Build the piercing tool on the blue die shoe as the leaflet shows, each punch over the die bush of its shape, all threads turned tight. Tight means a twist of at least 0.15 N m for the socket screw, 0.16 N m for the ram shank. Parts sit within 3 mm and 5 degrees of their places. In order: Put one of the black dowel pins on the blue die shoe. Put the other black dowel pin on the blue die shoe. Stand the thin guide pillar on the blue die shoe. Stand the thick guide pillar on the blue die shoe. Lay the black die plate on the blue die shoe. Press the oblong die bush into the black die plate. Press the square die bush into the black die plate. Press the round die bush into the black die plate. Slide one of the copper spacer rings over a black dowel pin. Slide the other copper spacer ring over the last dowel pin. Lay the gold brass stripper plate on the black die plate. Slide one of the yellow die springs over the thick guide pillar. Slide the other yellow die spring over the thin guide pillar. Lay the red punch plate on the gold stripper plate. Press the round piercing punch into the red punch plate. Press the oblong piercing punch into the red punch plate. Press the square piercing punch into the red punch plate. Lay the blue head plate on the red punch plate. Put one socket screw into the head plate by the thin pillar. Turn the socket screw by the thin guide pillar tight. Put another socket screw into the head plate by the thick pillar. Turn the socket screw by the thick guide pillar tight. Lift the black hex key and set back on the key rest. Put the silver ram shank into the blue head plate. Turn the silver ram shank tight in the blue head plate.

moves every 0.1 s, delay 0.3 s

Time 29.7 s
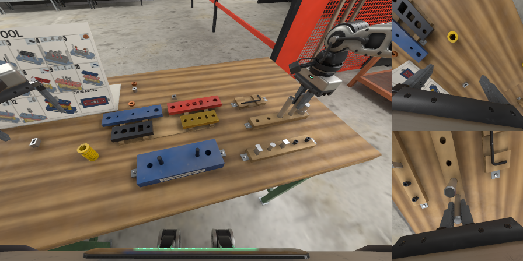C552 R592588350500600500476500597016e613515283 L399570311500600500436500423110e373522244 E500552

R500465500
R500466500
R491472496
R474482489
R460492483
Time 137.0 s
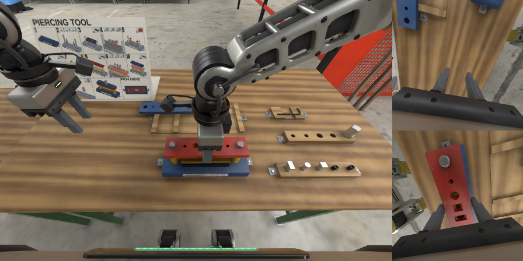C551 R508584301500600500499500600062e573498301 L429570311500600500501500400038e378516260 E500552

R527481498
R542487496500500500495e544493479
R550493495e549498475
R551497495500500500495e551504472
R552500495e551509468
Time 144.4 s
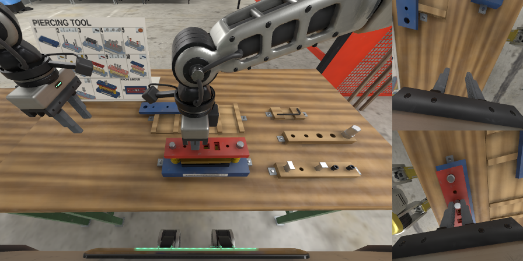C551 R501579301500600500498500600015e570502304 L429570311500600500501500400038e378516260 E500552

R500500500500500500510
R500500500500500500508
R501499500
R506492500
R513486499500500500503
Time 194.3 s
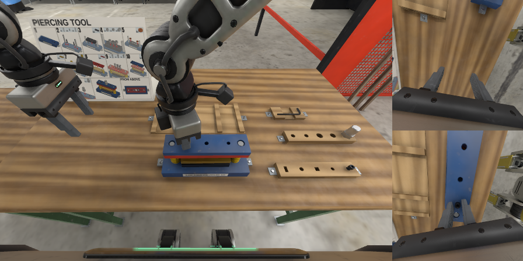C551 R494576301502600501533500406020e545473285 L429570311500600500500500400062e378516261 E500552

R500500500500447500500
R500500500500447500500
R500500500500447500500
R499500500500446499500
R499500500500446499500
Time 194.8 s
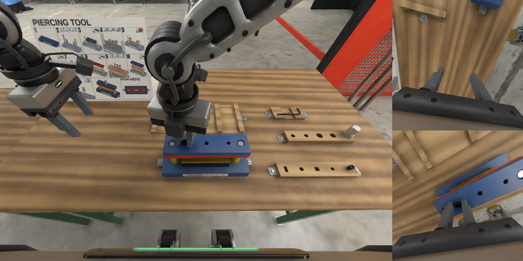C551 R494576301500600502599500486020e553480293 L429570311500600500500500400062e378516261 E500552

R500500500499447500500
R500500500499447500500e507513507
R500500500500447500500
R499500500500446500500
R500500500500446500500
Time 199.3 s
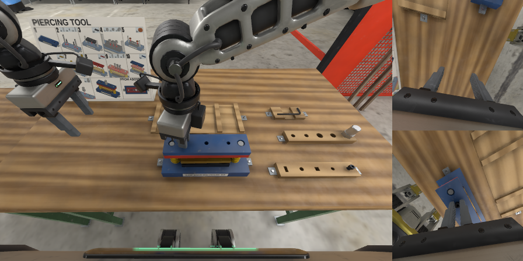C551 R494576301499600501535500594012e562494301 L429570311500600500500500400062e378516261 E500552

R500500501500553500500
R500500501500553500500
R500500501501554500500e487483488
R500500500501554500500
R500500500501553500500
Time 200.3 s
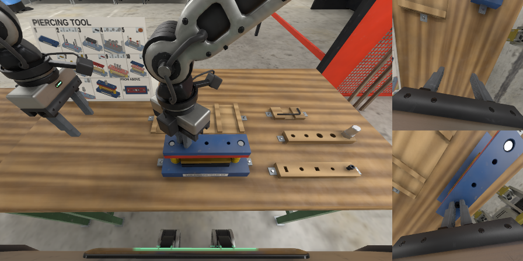C551 R494576301501600501572500431012e551478290 L429570311500600500500500400062e378516261 E500552

R500500500501550500500
R500500500500531500500
R500500500500511500500
hold
hold
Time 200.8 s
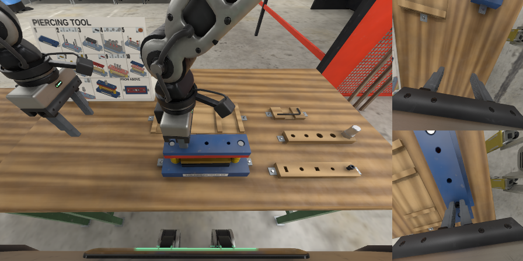C551 R494576301502600500493500400012e542472282 L429570311500600500500500400062e378516261 E500552

R500500500500500500510
R500500500500500500509
hold
hold
R500500500500496500500
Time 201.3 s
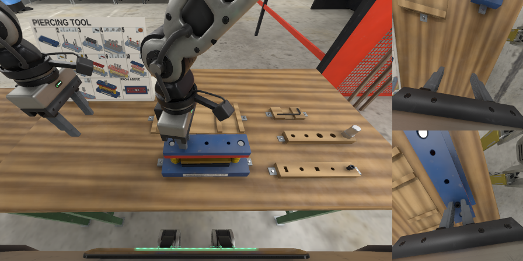C551 R494576301502600500483500401022e541471281 L429570311500600500500500400062e378516261 E500552

R500500500500478500500
R500500500500458500500
R500500500500448500500
R500500500500446500500
R500500500500446499500
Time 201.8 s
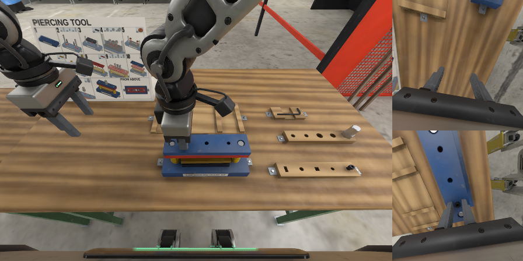C551 R494576301502600500505500400021e542472282 L429570311500600500500500400062e378516261 E500552

R500500500500446499500
R500500500500446500500
R500500500500446500500
R500500500500447500500
R500500500499447500500
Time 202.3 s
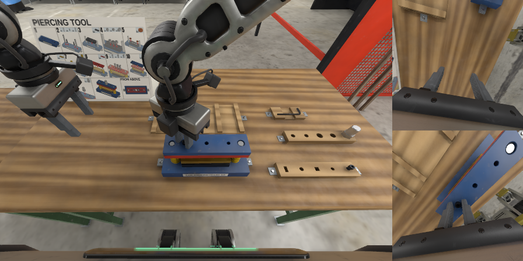C551 R494576301501600502587500450021e551478291 L429570311500600500500500400062e378516261 E500552

R500500500499446500500
R500500501500446500500
R499500500500446500500
R499500500500450500500e506512506
R500500500500468500500
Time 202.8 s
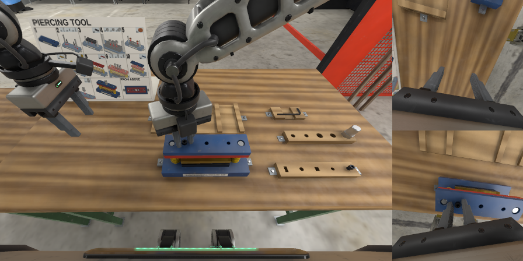C551 R494576301499600501589500546021e558487298 L429570311500600500500500400062e378516261 E500552

hold
hold
R500500500500500500480
hold
hold
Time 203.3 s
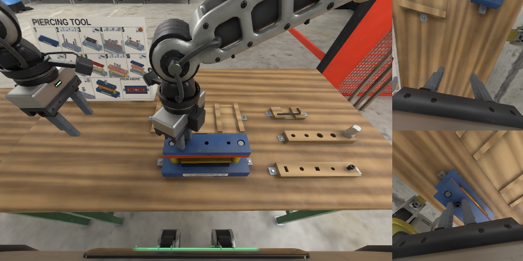C551 R494576301499600501549500587021e561492300 L429569311500600500500500400062e378516261 E500552

hold
R500500500500504500500
R500500500500522500500
R500500500500541500500
R500501500500550500500
R500501500500552500500
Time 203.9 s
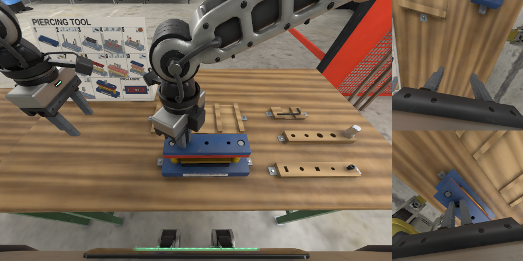C551 R494576301499600501551500586012e561492300 L429569311500600500500500400062e378516261 E500552

R500501500501552500500e488483489
R500501500501552500500
R500501500500552500500
R500501500500553500500
R500501500500553500500
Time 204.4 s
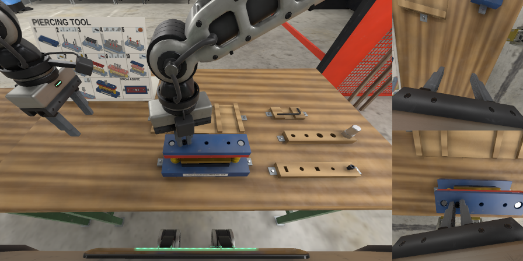C551 R494576301500600502599500517012e557485296 L429569311500600500500500400062e378516261 E500552

R500501500500552500500
R500501500500552500500
R500501500501551500500
R500501500501545500500
R500501500500538500500
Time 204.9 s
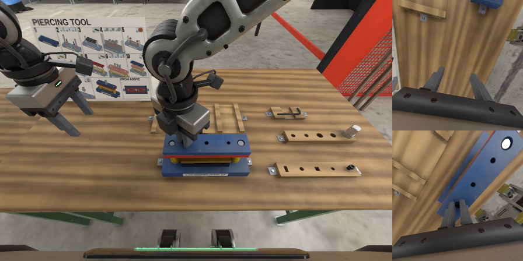C551 R494576301502600501570500428012e550477290 L429569311500600500500500400062e378516261 E500552

R500501500500531500500
R500501500500524500500
R500501500500516500500
R500501500500509500500
R500500500500504500500
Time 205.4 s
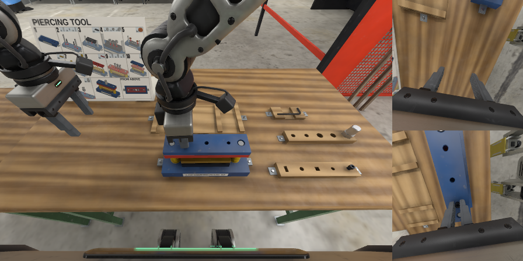C551 R494576301502600500500500400013e544472283 L429569311500600500500500400062e378516261 E500552

hold
hold
R500500500500500500510
R500500500500500500507
hold
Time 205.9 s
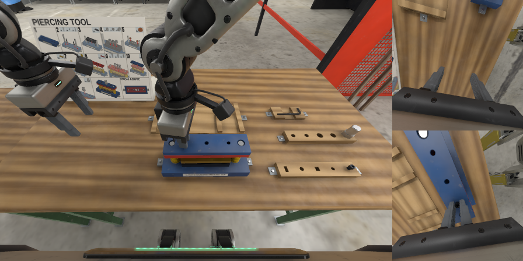C551 R494576301502600500483500401012e542471282 L429569311500600500500500400062e378516261 E500552

hold
R501496501500499500500
R503488503500497500500
R510485508500493500500
R519491515500488500500
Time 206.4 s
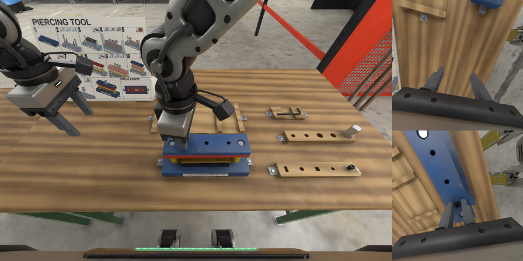C551 R495576301502600500483500401019e542471282 L429569311500600500500500400062e378516261 E500552

R527497520500483500500
R530500521500481500500
R531501520500481500500
R531502519500481500500
R532503518500481500503
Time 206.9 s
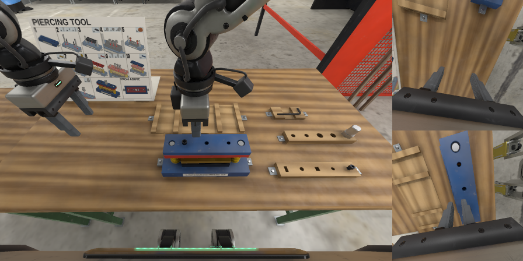C551 R503571308502600500504500400019e552471283 L429569311500600500500500400062e378516261 E500552

R532503517500480500500e535514508
R532503516500480500500e542520509
R533504515500481500500e545526508
R534504513500481500500e545528504
R535504512500481500500e544529500
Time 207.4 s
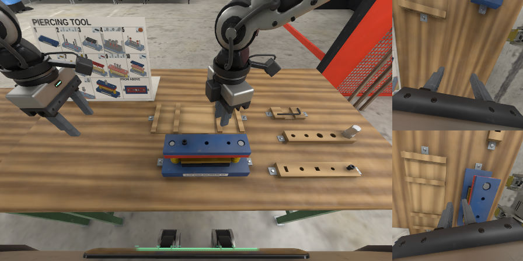C551 R520572318501600501539500408022e570476288 L429570311500600500500500400062e378516261 E500552

R536504510500481500500e542530496
R538505508500481499500e539529492
R540506505500481499500
R541506503500481500500e534522483
R543506500500481500503e535523479
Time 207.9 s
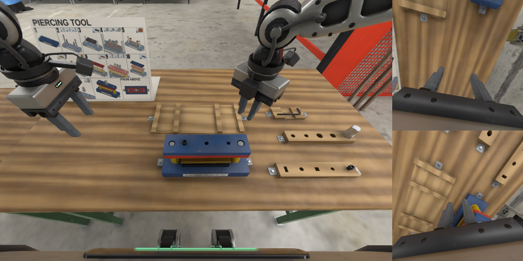C551 R539575324500600500569500428022e594491289 L429570311500600500500500400062e378516261 E500552

R547507497500481500500e534522474
R549508493500481500500e533523469
R551509488500483500500e533529464
R552509484500486500500
R552509479500490499500
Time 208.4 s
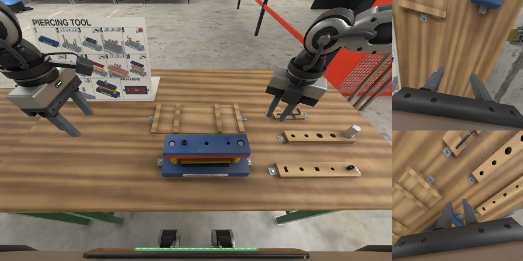C551 R563578325500600501590500456025e613504279 L429570311500600500500500400062e378516261 E500552

R549510475500493499500
R547510473
R546510470
R544510468
R539510468
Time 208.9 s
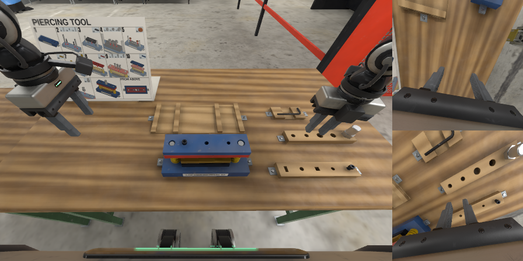C551 R590583314500600501597500475025e628518256 L429569311500600500500500400062e378516261 E500552

R533510471
R525511477
R515510485
R508508493
R503506498
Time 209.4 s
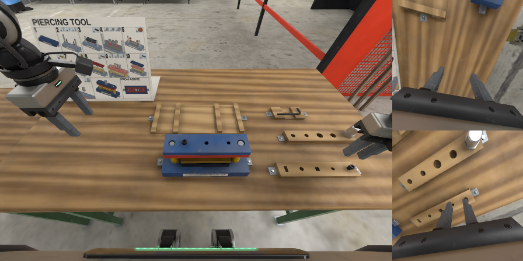C551 R611588298500600501597500475025e632533230 L429569311500600500500500400062e378516261 E500552

hold
R500501500
hold
hold
R499508500499500500500
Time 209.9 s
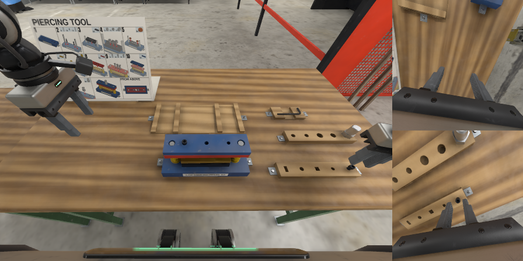C551 R614592295500600501597500475025e631535225 L429569311500600500500500400062e378516261 E500552

R499515499
R500516499
R501512500
R500507500
hold
hold
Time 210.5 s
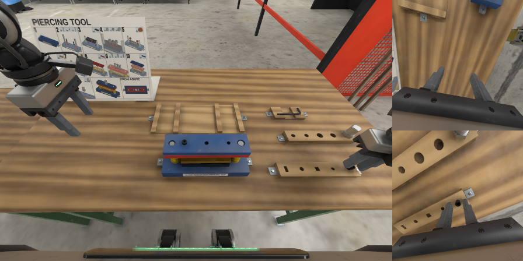C551 R614597295500600500597499475025e631535226 L429569311500600500500500400062e378516261 E500552

R500500500500500500475
hold
hold
hold
R500498500
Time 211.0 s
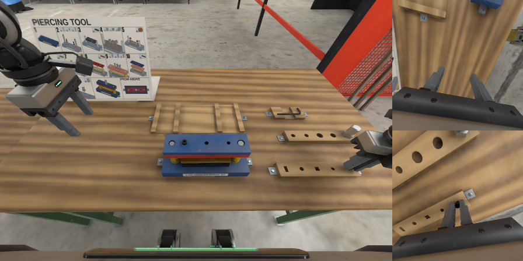C551 R614598295500600500597500475012e631534226 L429569311500600500500500400062e378516261 E500552

R500490500
R498481500
R485477501500494500500
R471476502500488500500
R462478503500484500500
R458481503500483501500
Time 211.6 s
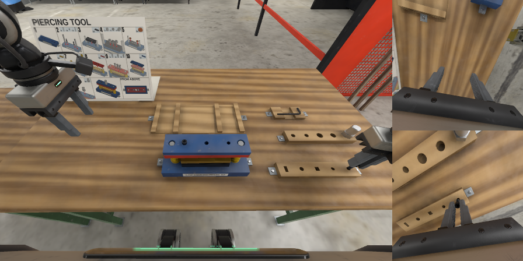C551 R613593295500600500597500476012e631535225 L429569311500600500500500400062e378516261 E500552

R455483503499482501500
R455484503499482500500
R456484503500482500500
R456485503500482501500
R456485504500482501500e492476539
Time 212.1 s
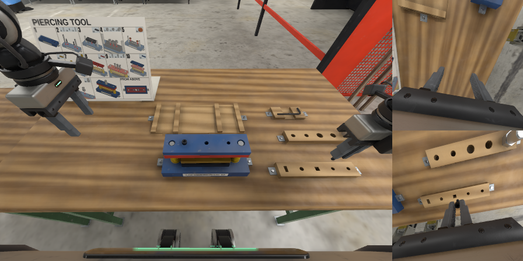C551 R591582296501600500600499506012e632529235 L429569311500600500500500400062e378516261 E500552

R455486503500482501500e487472541
R456486503500482501500e483473541
R456486503500482500500e479475542
R456487503500482501500e475475540
R456488503500482501500
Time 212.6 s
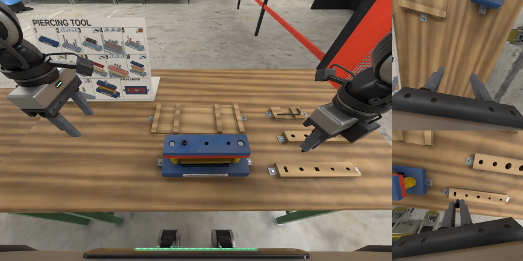C551 R568574298501600500592500539012e628517256 L429570311500600500500500400062e378516261 E500552

R456487503500482501500
R456488503500482501500
R456490504500482500500
R457491504500482500500
R462493502500485501500e467489522
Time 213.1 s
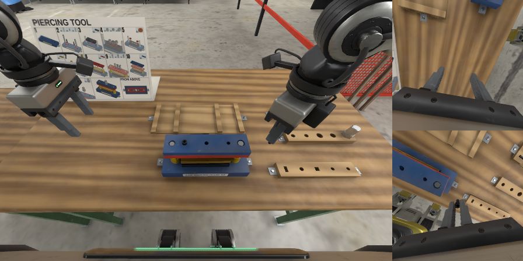C551 R544567299500600500574500568012e614504277 L429570311500600500500500400062e378516261 E500552

R469496502500488501500e473491516
R480501502500491501500
R488505501500495500500
R495505501500498500500
R499504500
